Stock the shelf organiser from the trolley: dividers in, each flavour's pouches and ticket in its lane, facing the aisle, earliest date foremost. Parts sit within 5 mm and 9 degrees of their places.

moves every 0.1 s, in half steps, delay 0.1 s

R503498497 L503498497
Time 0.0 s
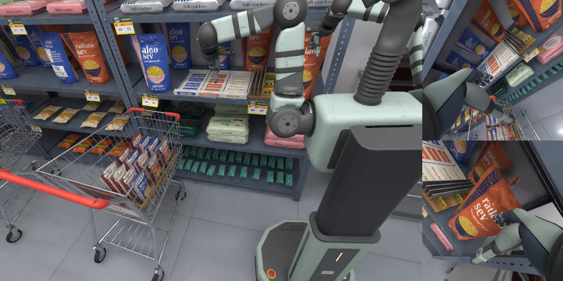C542 R609606509501600500506500600081t513490603i518589604m503590605r489590602e654555437 L497604466501600500494500400081t513510603i518411604m503411605r489410602e550540418

R502506493497498500500
R500518487494496499500e502498496
R499536477488492502500e508500501
R500556466480488501500
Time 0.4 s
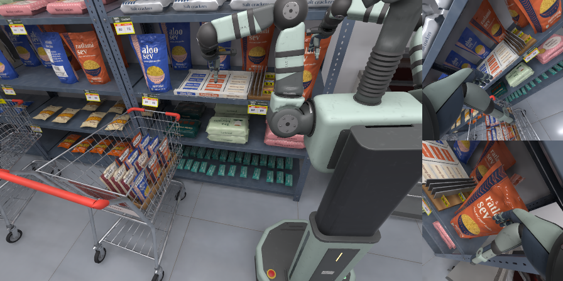C542 R608610507501600495502505600081t513490603i518589604m503590605r489590602e655554437 L497604466501600500494500400081t513510603i518411604m503411605r489410602e550540418

R503576453473486502500
R508588444467486501500
R517592436464490501500
R526588431463492499500
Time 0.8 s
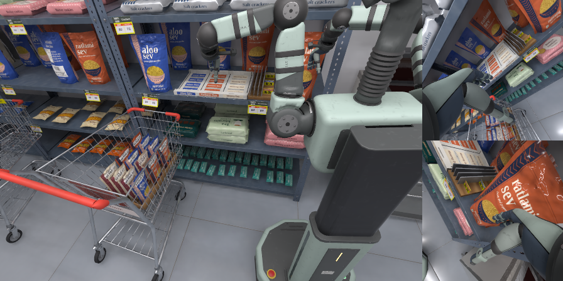C542 R610628495502596472493528596081t513490603i518589604m503590605r489590602e662559442 L497604466501600500494500400081t513510603i518411604m503411605r489410602e550540418

R534586428462496498500
R540582426462502498500
R541580424463506499500
R546576423463508499500e543546524
